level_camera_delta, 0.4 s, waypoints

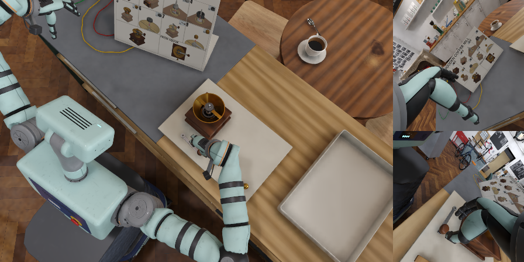R 14 987 245, 0 100 -1, -68 0 73, 40, tips 13 13 104, 17 66 106, 3 66 105. L -385 702 555, 0 100 0, -56 0 -83, 81, tips 13 10 103, 18 -89 104, 3 -90 105. Base. Camera 1073, 0 95 30, 100 0 0

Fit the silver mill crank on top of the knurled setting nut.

R501517501501500500494t500505500i500496500m500498500 B500500500
